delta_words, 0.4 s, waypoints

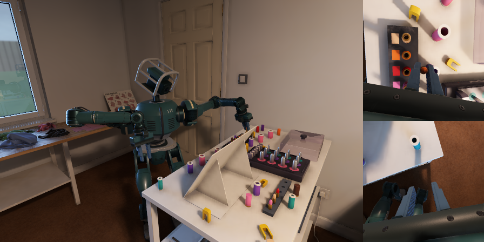R -197 472 913, 14 98 -16, -74 0 -67, 33. L 447 481 1329, 35 93 12, 59 -12 -80, 14. Base. Camera 603, -1 30 96, 100 3 0

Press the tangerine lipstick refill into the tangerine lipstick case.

R right 0 L left 7 down 18 away 39 tipaway 10 cw 15 tipright 5 close 7
